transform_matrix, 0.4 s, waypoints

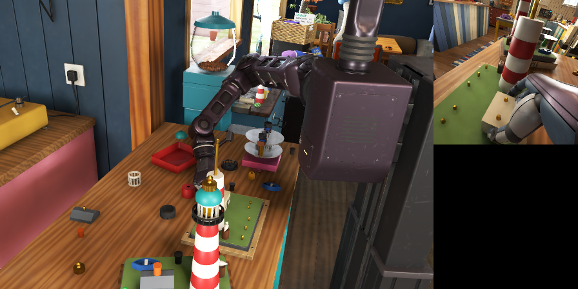R 293 -144 50, -46 13 -88, 27 96 0, 35, tips 12 7 104, 12 72 105, 6 38 53, -9 36 47, -18 35 42. Base. Camera 313 762 652, 0 -90 -44, -100 -2 5
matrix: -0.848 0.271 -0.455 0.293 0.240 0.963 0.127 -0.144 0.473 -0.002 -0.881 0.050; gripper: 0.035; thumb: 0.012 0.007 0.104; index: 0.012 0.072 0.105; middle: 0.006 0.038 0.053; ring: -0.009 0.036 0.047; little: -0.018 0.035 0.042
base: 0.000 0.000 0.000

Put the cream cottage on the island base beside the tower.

matrix: -0.841 0.297 -0.452 0.305 0.262 0.955 0.139 -0.147 0.473 -0.001 -0.881 0.069; gripper: 0.045; thumb: 0.012 0.000 0.104; index: 0.012 0.078 0.105; middle: 0.006 0.036 0.058; ring: -0.009 0.035 0.050; little: -0.018 0.034 0.045
